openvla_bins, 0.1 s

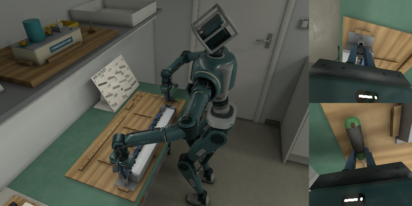R 99 -35 1728, 8 82 56, -39 54 -74, 26. L -144 339 1093, 4 82 58, -92 -19 33, 20. Base. Camera 1828, -3 -82 -58

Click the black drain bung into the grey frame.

128 129 129 128 128 128 0 128 129 129 128 128 128 0 128 128 128
